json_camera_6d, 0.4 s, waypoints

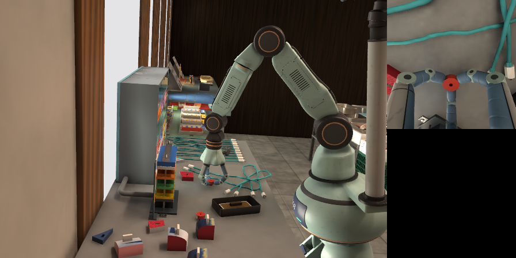R 68 215 1453, -6 97 24, 29 25 -92, 25, tips 0 -21 132, 17 10 132, -17 10 132. Base. Camera 577, 7 -97 -25
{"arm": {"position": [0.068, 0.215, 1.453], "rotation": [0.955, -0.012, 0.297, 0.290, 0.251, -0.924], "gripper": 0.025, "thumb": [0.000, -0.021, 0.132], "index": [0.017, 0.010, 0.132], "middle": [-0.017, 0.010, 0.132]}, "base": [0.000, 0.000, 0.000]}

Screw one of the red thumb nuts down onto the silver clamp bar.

{"arm": {"position": [0.068, 0.211, 1.452], "rotation": [0.955, -0.012, 0.297, 0.290, 0.251, -0.924], "gripper": 0.010, "thumb": [0.000, -0.017, 0.130], "index": [0.011, 0.007, 0.129], "middle": [-0.011, 0.006, 0.129]}, "base": [0.000, 0.000, 0.000]}
